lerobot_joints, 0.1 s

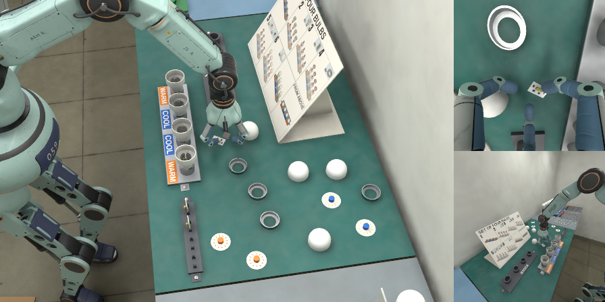R joints -11 46 90 -3 36 -150, 524 105 21, 0 0 -100, -96 29 0, 41, tips 0 -29 132, 25 15 133, -24 14 132. Torso joints 274. Base. Camera 710 -908 1265, -11 61 -78, 99 15 -2
{"j1.pos": -10.8, "j2.pos": 46.2, "j3.pos": 89.8, "j4.pos": -2.8, "j5.pos": 36.2, "j6.pos": -150.3, "grip.pos": 29, "thumb_x.pos": 0.0, "thumb_y.pos": -28.8, "thumb_z.pos": 132.2, "index_x.pos": 25.4, "index_y.pos": 14.5, "index_z.pos": 132.6, "middle_x.pos": -24.5, "middle_y.pos": 14.1, "middle_z.pos": 132.4, "t1.pos": 274.2, "forward.pos": 0.0, "left.pos": 0.0, "turn_left.pos": 0.0}

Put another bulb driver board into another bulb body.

{"j1.pos": -10.8, "j2.pos": 46.7, "j3.pos": 89.7, "j4.pos": -2.9, "j5.pos": 35.9, "j6.pos": -150.3, "grip.pos": 29, "thumb_x.pos": 0.0, "thumb_y.pos": -28.7, "thumb_z.pos": 131.9, "index_x.pos": 25.6, "index_y.pos": 14.8, "index_z.pos": 132.7, "middle_x.pos": -23.9, "middle_y.pos": 13.6, "middle_z.pos": 132.1, "t1.pos": 274.2, "forward.pos": 0.0, "left.pos": 0.0, "turn_left.pos": 0.0}
